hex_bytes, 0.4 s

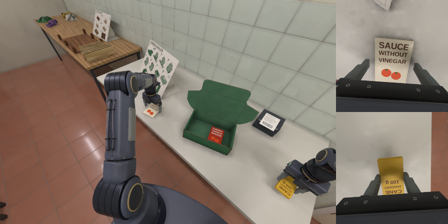R 507 624 153, 1 100 -1, 62 -1 -79, 54. L -104 660 635, 1 100 0, 85 -1 -53, 110. Base. Camera 684, 0 74 67, 100 0 0

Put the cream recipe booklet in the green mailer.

80080080080080080098E803803861800800800006800800800
